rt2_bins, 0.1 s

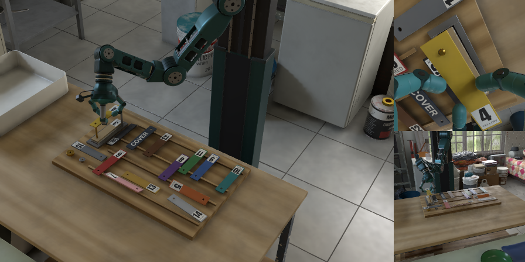R 443 -290 105, 0 1 -100, -90 -44 0, 39, tips 0 -27 136, 26 15 137, -22 13 135. Base. Camera 1652 707 1326, -69 -35 -64, -48 88 3

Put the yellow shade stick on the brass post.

0 128 128 123 128 128 128 214 128 128 128 128 128 128 128 128 128 128 128 128
